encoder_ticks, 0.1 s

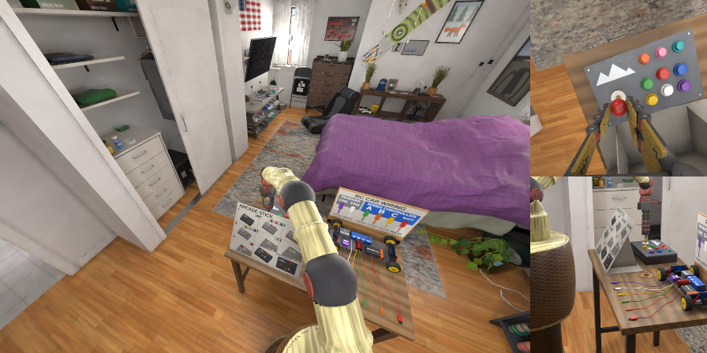R joints -13 56 15 53 0 55 -130, 795 175 135, 1 0 -100, -60 -80 0, 32. Torso joints 261. Base. Camera 66 194 1021, 75 0 -66, 0 -100 0
1901,2680,2220,2653,2046,2679,564,32,261,0,0,2048

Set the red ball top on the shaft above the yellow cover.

1901,2686,2222,2650,2046,2673,564,28,261,0,0,2048
